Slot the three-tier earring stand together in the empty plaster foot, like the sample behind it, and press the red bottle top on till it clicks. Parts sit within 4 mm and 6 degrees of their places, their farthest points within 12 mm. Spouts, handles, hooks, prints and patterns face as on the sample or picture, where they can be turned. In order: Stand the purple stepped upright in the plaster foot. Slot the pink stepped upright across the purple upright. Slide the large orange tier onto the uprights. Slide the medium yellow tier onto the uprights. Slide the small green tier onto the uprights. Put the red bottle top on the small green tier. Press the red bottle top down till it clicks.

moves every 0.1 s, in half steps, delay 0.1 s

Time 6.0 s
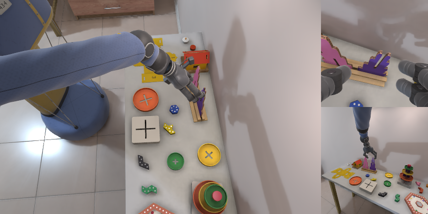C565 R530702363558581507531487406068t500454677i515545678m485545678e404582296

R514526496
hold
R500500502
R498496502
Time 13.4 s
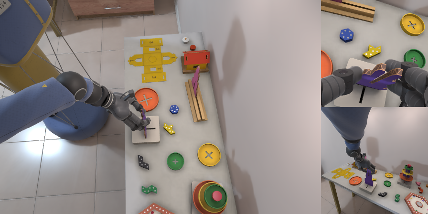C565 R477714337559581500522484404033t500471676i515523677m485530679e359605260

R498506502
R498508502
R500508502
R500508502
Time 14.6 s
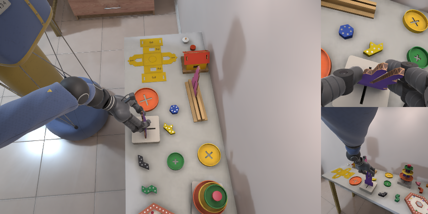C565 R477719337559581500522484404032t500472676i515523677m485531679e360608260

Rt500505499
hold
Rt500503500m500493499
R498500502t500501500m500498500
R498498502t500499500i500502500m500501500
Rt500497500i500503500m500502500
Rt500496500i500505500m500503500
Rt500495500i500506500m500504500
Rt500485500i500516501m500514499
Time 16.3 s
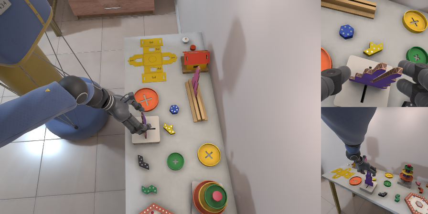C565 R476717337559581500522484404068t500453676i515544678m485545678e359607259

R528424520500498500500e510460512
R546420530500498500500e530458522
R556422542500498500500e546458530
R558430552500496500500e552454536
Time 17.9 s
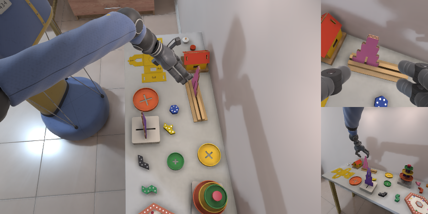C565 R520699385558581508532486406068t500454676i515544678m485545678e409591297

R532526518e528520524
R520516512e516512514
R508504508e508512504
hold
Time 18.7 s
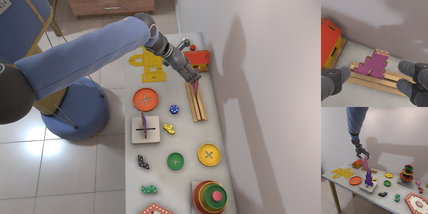C565 R528707389559580508532486406068t500454676i515544678m485545678e416596303

R504504504t500505500i500496500m500495500
R510512504
R518524506t500500501i500500501m500500501
R522534508500498500500t500503500i500497500m500498500
R526538508t500502500i500498500
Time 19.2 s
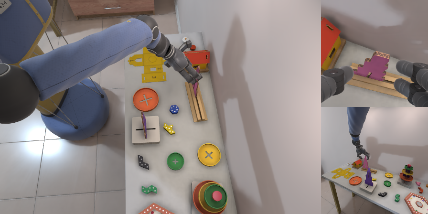C565 R531710389559581508532486406062t500457676i515541678m485542678e418598304

R526536506t500505499i500496499m500496499
R520526506t500501500i500499500m500499500
R512516506
hold
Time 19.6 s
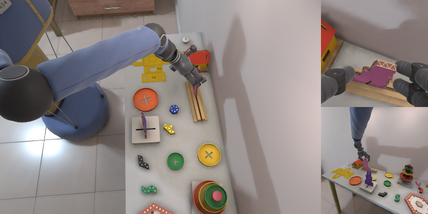C565 R536717390558581509533486407057t500460676i515539678m485540678e422603307

R500500502
hold
hold
Rt500508500i500492500m500492500
Rt500512500i500488500m500488500
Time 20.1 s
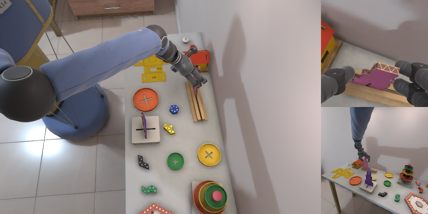C565 R537719390559581509533486407058t500459676i515539678m485540678e422604307

Rt500511500i500489500m500488500
Rt500503500i500498500m500498500
Ri500498500m500499500
Rt500504499i500498499m500497499
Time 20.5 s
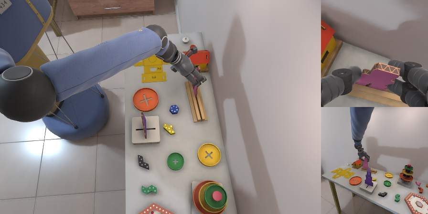C565 R537719390559581509533486407038t500469677i515529678m485531678e422604307

Rt500509498i500493499m500493499
Rt500513496i500491497m500490497
Rt500511497i500493498
Ri500495499m500488497
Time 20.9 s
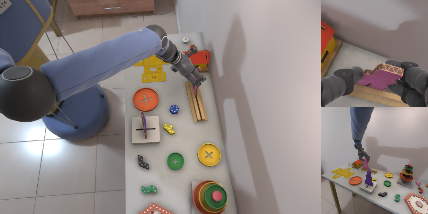C565 R537719390559581509533486407031t500473676i515522676m485531678e422604307

Rt500507498i500499500
Rt500506499m500489498
Rt500504499i500502501m500490498
R498492502t500503499i500503501m500491498
R498482502t500503499i500503501m500493498
R500468502t500502500i500503501m500493499
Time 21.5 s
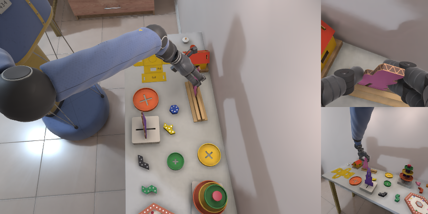C565 R537719390559581509533486407030t500473676i515520676m485531678e422604307

R498454502500502500500
R492440496500510500500t500504499i500501500m500492498
R482426488498520500500e490454506
R470422480498528500500m500494499e488446508
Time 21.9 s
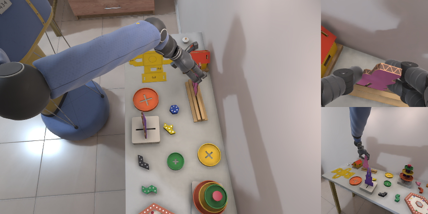C565 R537710390559580507530486406033t500471677i515523677m485530678e421599307

R462424474498534502500t500504499e488448510
R458432468498536502500e490452512
R460440466498538502500m500493498
R460446466498540502500
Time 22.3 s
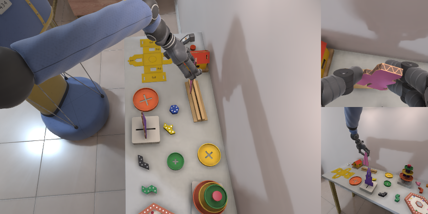C565 R529695384559580494508486401033t500472677i515523677m485530679e417588308

R460452468498540502500
R460456470498538502500
R462458472498538502500e500440542
R462458472498540502500e498426554
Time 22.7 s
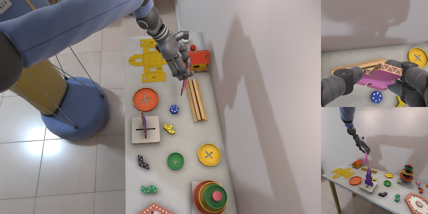C565 R521684376555581478481486403033t500472677i515523677m485530678e416579312

R462458470498540502500e495422560
R460462470498540502500e494432556
R462462468496538502500e492432558
R462464466498538502500e489428566
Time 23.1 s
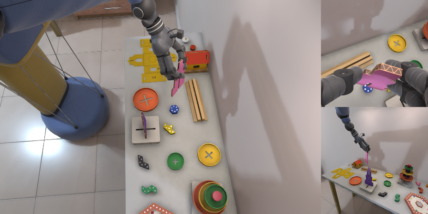C565 R513676368546581464455486412033t500472677i515523677m485530678e414563322

R460466466498540502500e487432566
R458464466498540502500e487442560
R458466466498538502500e486450554
R458466462498538502500e484454548
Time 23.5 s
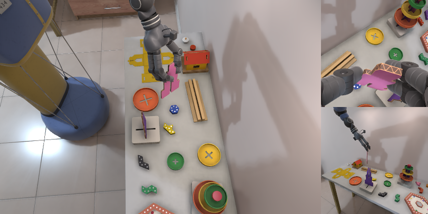C565 R504670360534581452432485428033t500472677i515523677m485530678e410548335

R456468460498538502500e484456546
R452468458498538502500e484468528
R448470454498540502500e482468526
R444474450500538502500e480472520
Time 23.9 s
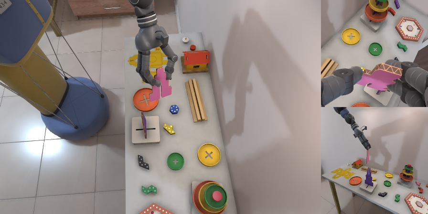C565 R495663351519581444415485449033t500472677i515523677m485530678e405538343

R444480448498534500500e480482500
R446492452498528500500e488500482
R454506460500522502500e498508476
R466516472500514502500
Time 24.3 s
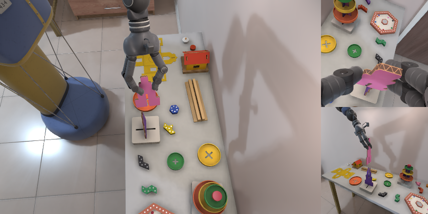C565 R483660340505580441405485471033t500472677i515523677m485530678e400533343

R480518484
R490512496
hold
R496498504
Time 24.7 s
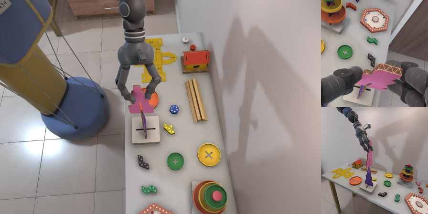C565 R478664335501581441404484477033t500472677i515523677m485530678e400534339

hold
R498498502500502500500
hold
hold
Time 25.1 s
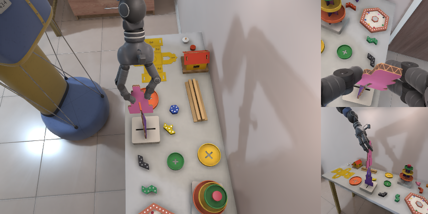C565 R478664336501581441404484478033t500472677i515523677m485530678e400534339

R498498504
R496502502498498498500
R496504502
R496504502500498498500
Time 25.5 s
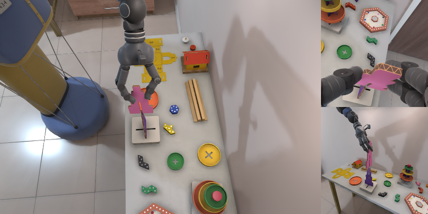C565 R478664336501580440404485477033t500472677i515523677m485530678e400534339

R498504504
R498506502
R498508504
R498508504
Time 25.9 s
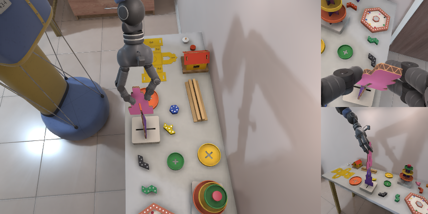C565 R477666335502580441404485477033t500472677i515523677m485530678e401535339

R498508504
R498508502
R498506502
R498506504
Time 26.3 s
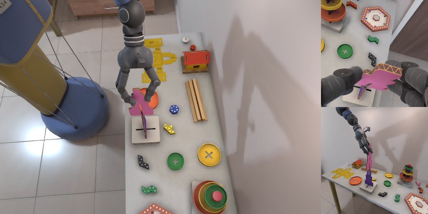C565 R477668335502580441404485477033t500472677i515523677m485530678e402536338

R498506504
R500508504
R500506502
hold
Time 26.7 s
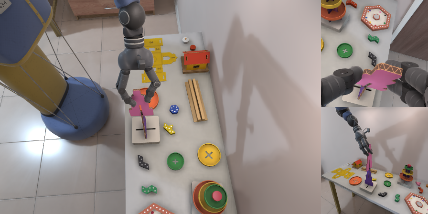C565 R477670336502580441404485477033t500472677i515523677m485530678e403537338

hold
hold
R498504504
R498512504
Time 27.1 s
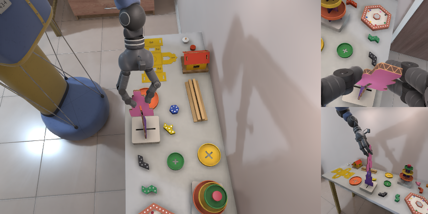C565 R477671335502580441404485477033t500472677i515523677m485530678e403538338

R498524502
R498534502
R498544502e526528500
R498550504
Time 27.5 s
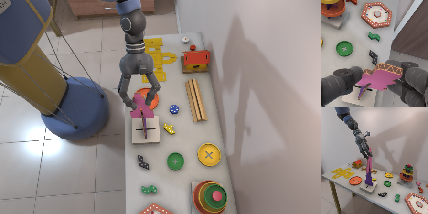C565 R477677336502580441404485477033t500472677i515523677m485530678e406541337

R496552504
R496552502
R498552502
R498554502
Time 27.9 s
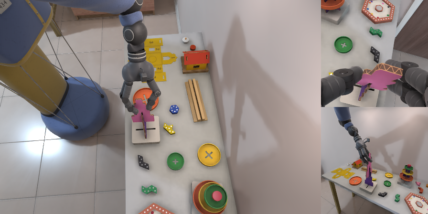C565 R477689336502580440404485477033t500472677i515523677m485530678e411547337

R498552502e530538502
R498552502
R498550504
R498550504
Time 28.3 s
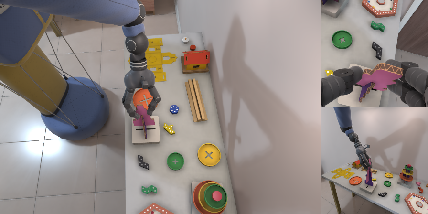C565 R477700336502580440404485477033t500472677i515523677m485530678e417554338

R498546502
R498540502
R498528502
R496518504
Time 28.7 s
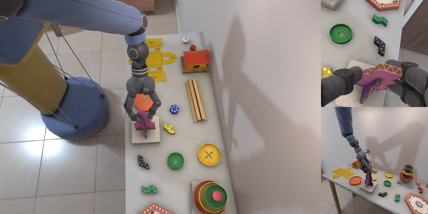C565 R477709336502580440404485477033t500472677i515523677m485530678e421561337

hold
R498500502
hold
hold
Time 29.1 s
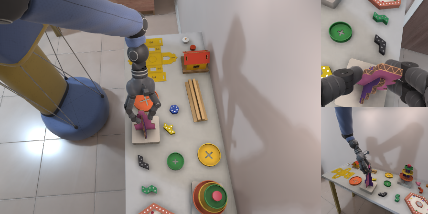C565 R477712336502580440404485477033t500472677i515523677m485530678e423563337

hold
R498498504
R498500504498498500500
R498502504
R498504502
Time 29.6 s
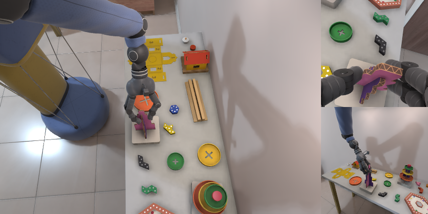C565 R477712336503580440404485476033t500472677i515523677m485530678e423563337

R498506502
R498508502e506508504
R498508502
R500506504
